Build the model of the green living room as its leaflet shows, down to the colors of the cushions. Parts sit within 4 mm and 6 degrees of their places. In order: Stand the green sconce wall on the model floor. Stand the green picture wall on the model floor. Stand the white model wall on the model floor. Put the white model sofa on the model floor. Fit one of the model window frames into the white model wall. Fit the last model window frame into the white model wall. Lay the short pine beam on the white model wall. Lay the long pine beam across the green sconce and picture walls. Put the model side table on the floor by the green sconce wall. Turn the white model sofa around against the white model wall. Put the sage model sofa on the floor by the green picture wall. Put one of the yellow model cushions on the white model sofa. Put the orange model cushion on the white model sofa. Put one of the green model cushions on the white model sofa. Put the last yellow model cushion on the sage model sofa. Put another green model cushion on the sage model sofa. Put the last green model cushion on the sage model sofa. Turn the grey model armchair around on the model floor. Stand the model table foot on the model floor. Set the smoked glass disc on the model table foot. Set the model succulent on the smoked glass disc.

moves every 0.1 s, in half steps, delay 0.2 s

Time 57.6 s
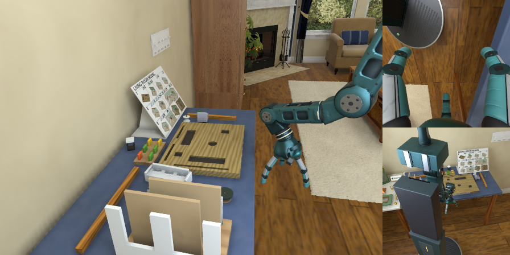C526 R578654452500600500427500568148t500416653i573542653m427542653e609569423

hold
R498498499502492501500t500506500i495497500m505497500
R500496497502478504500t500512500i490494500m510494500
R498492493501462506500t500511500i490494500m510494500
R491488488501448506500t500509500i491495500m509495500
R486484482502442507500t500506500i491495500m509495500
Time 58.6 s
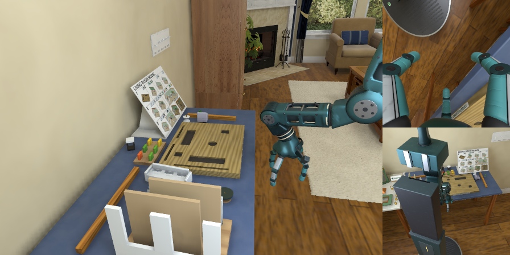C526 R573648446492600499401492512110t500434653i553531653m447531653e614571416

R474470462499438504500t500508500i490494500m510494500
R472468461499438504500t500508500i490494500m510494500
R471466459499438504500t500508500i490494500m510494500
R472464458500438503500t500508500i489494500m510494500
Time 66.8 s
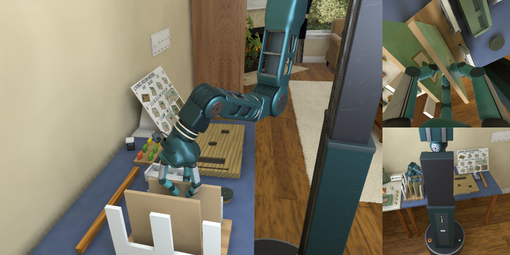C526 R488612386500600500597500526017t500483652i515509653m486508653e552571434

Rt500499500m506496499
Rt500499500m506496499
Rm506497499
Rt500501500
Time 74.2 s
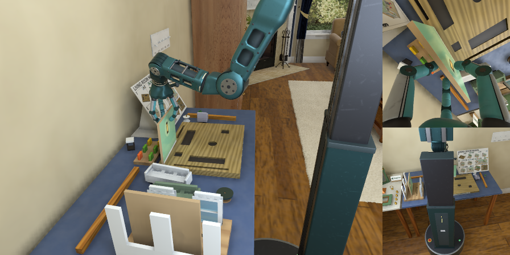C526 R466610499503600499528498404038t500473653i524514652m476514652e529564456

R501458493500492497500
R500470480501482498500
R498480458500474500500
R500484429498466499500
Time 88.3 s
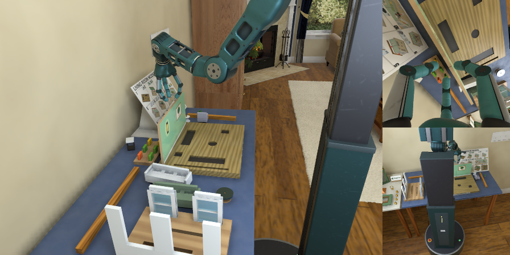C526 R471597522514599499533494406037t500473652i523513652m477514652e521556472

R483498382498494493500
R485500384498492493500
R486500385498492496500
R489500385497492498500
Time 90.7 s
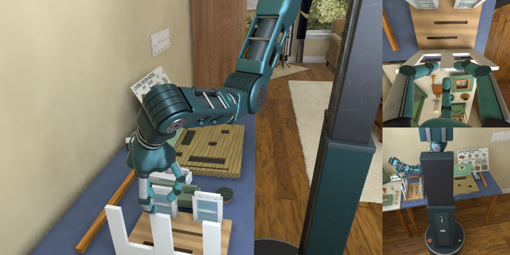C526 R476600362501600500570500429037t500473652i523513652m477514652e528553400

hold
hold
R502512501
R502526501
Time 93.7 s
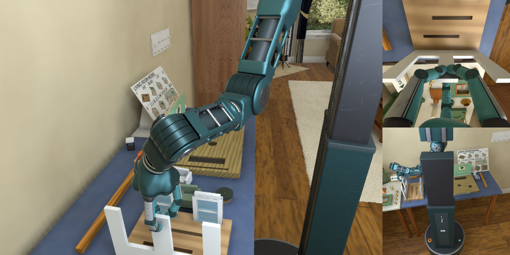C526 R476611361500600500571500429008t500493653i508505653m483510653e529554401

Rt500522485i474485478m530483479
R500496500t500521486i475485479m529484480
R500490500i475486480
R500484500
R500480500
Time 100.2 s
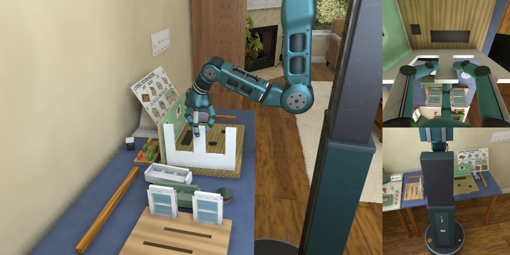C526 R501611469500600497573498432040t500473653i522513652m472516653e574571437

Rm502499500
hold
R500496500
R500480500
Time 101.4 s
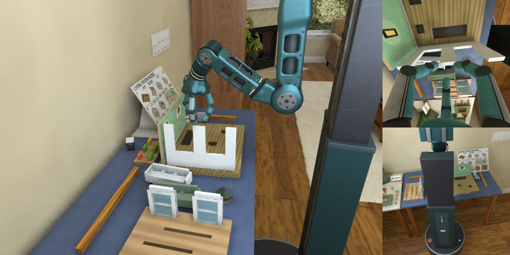C526 R497598466499600494561496421037t500473653i523513652m476514653e564572441

R462538470497540500500
R472558471498544499500
R481572470500548500500
R479576466503548500500
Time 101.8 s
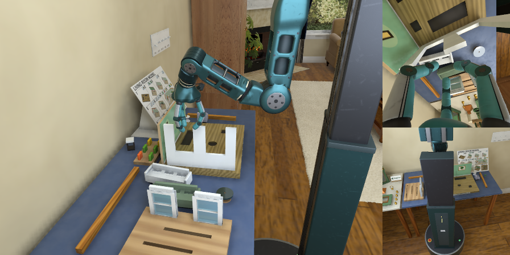C526 R489606459498600493533494406037t500473653i523513652m476514653e557572442

R471572462503546500500
R456568463504546501500
R439564467506544499500
R435556482505540497500
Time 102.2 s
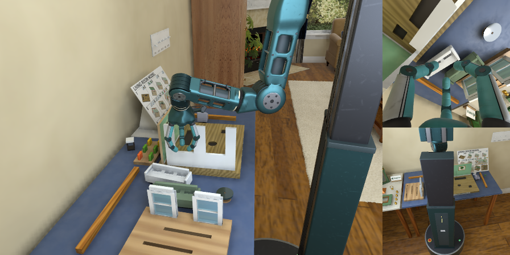C526 R484620452496600496502496400037t500473653i523513652m476514653e553571441

R441548497504536495500
R461538508502530497500
R481528511500522497500
R495514506498512499500
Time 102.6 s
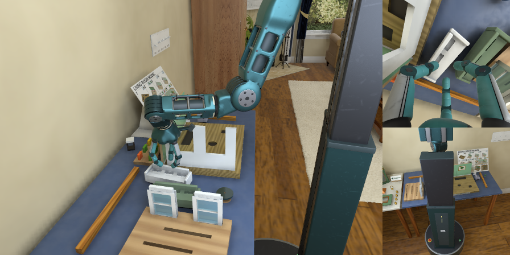C526 R470633449499600501470500405037t500473653i523513652m476514653e531566439

hold
hold
R500500500
Rt500489500i509505501m492505500
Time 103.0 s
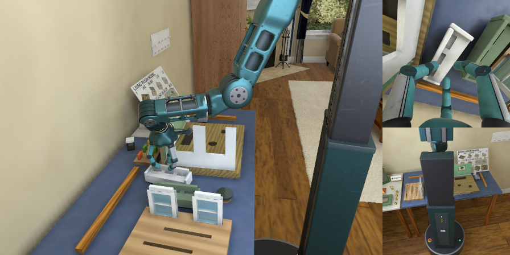C526 R469635450499600500465500406037t500473653i523513652m476514653e528565439

Rt500487500i513508503m487508503
Rt500486500i514508503m486508503
Rt500485500i514508502m486508502
Ri514508501m486508501
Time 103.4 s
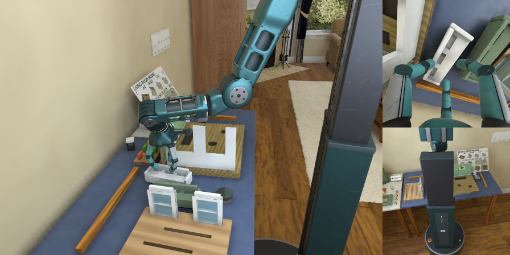C526 R469635450499600500465500406062t500461653i534520655m465520655e528565439

Ri513508500m487507500
Ri512507499m489507499
Ri510506498m490506498
Rt500500499i510506497m491505497
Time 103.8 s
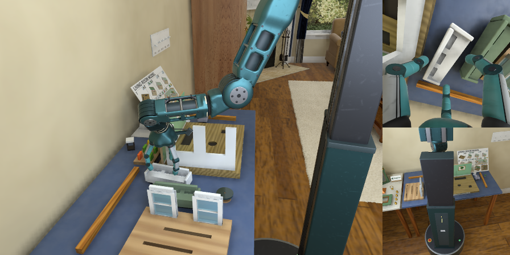C526 R469635450499600500465500406093t500450653i549529655m450529656e528565439

Rm493504498
hold
hold
R500516500m499501499
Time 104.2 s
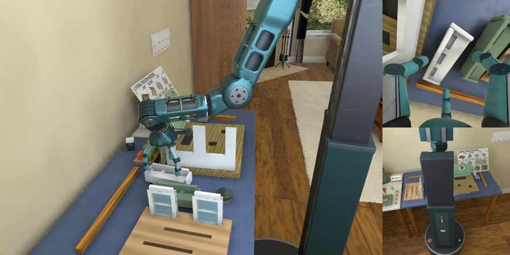C526 R469635450499600500465500406107t500450652i559534653m441534653e528565439

R500532500
R500542500
R500544500
R500538500
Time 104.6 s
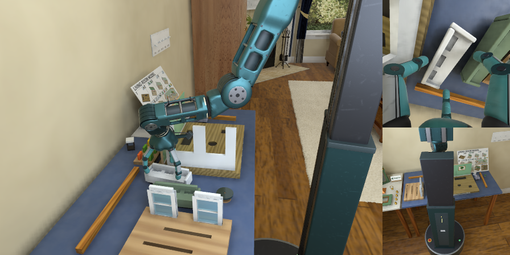C526 R469640450499600500465500406108t500450652i560534652m441534652e527565439

R500530500
R500522500
R500512500
R500504500500500500500
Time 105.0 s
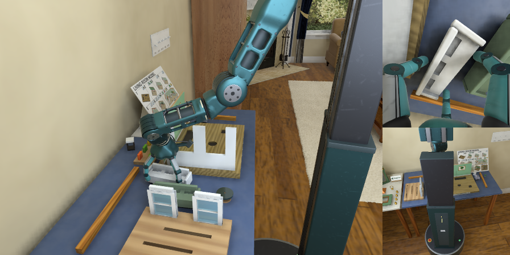C526 R469648450500600500465500406108t500450652i560534652m440534652e524563439

hold
hold
Rt500509500i492495500m509495500
Rt500513501i491495501m510494501
Rt500513500i491495500m509495500
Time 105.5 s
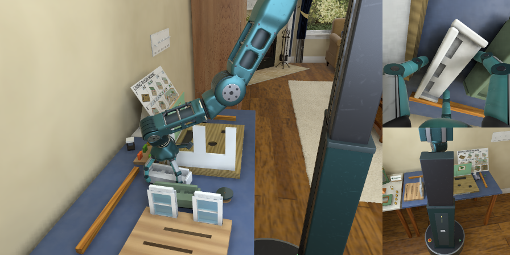C526 R469649450500600500465500406105t500452652i558534652m442533652e523563439

Rt500511500i494497500m505497500
Rt500516497i493496499m507496499
Rt500518496i491495500m509495500
Rt500519495i489494500m510494500
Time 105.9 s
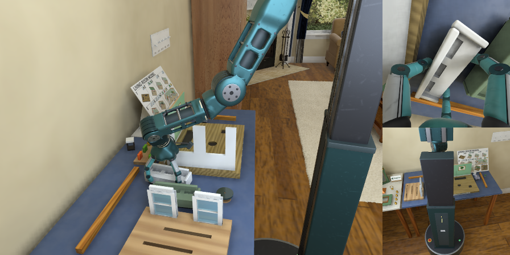C526 R469648450500600500465500406090t500459654i552530653m449530652e523563439

Rt500520495i488493500m512493500
hold
Ri488493500m512493500
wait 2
R500498500
R500492500
R499486502
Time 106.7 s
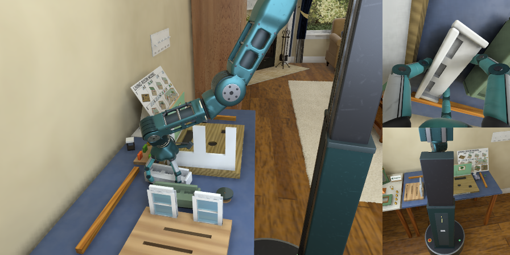C526 R469648450500600500465500406087t500460654i550529653m450529653e523563439

R499480502
R502478501
R500480500
R500486500
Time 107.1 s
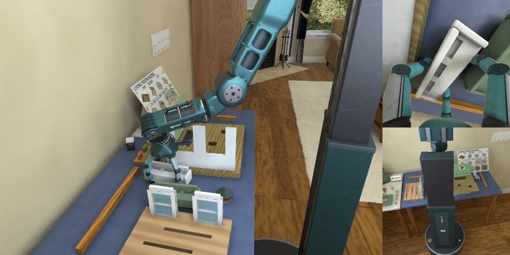C526 R469645450500600500465500406087t500460654i550529653m450529653e525564439

hold
hold
hold
R500480497506496499500
R497456495511492499500
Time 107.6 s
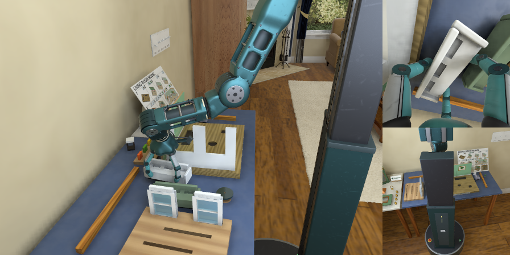C526 R469643450500600500465500406087t500460654i550529653m450529653e526564439

R495434493516486500500
R495416493517482501500
R492400497517478501500
R492390501516476502500
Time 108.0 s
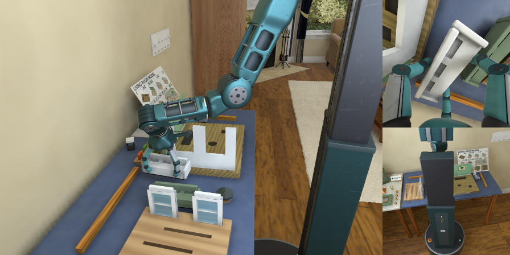C526 R468632450500600509473509404087t500460654i550529653m450529653e529565437

R495386513515478504500
R499388524512480504500
R510402536510484503500
R520418546506488502500
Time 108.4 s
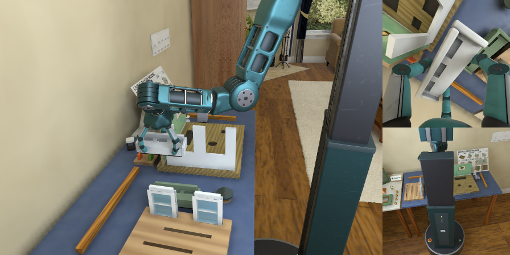C526 R467611451495598519487518403087t500460654i550529653m450529653e532566436

R531436555504494501500
R541452561
R555472566500504497500
R561490571497506498500
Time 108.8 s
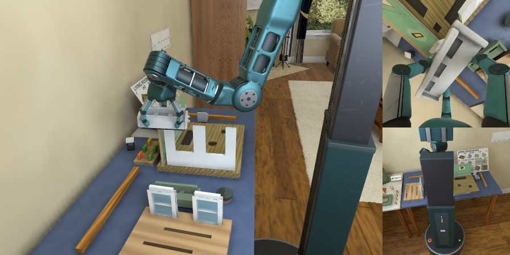C526 R472591462491597523496523403087t500460654i550529653m450529653e536568439

R568512569497508498500
R573530565497510498500
R574548561494510498500
R573564552492510497500
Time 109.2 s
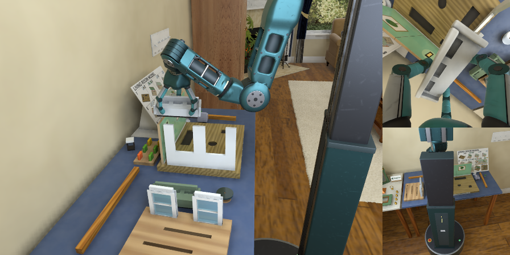C526 R484590475493597521493521402087t500460654i550529653m450529653e544570443

R572580544491510495500
R570592537490510497500
R568600530490508497500
R563604527490508497500
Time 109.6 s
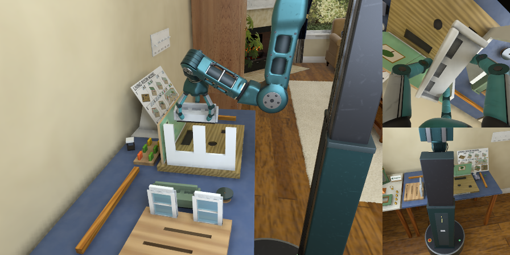C526 R501604487497599515486515402087t500460654i550529653m450529653e559572443

R551602520490506497500
R537594514490506497500
R523572510493504499500
R509550505494502501500
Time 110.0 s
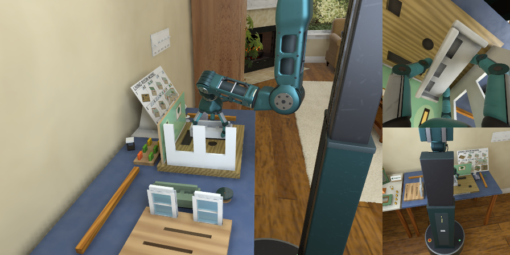C526 R514626493500600506480506402087t500460654i550529653m450529653e567571438

R504526501
hold
hold
hold
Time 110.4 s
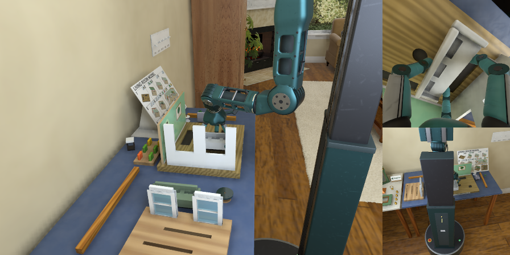C526 R518639494500600501478501402087t500460654i550529653m450529653e567571438

R497508500
R497516500
R499514502
R499508502
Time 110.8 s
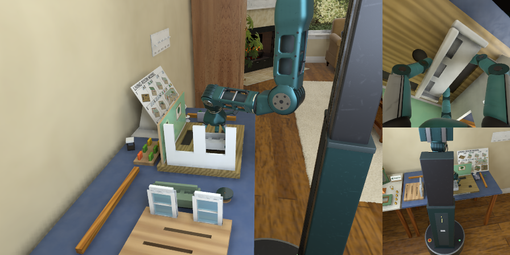C526 R518639494500600501478501402087t500460654i550529653m450529653e566571438

R500504500
R501504498500500503500
hold
R500500500500500500500
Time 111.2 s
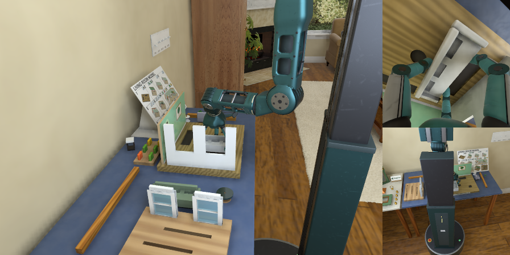C526 R517642495500600501478501402087t500460654i550529653m450529653e566571438

hold
hold
Rt500485500i497498500m502499500
Rt500484500i495497500m504498500
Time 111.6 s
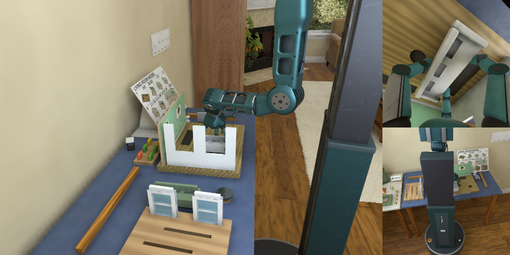C526 R517642494500600501478501402087t500460654i550529653m450529653e566571438

Rt500483500i494497499m505497499
Rt500488498i498499499m502499499
Rt500499499i501500500m499500500
Rt500504500i504502501m497502501
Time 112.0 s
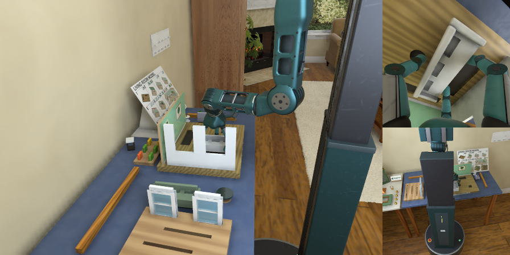C526 R517642494500600501478501402092t500443654i545526652m454527652e566571438

hold
Rt500504500i502501500
Rt500504500
hold
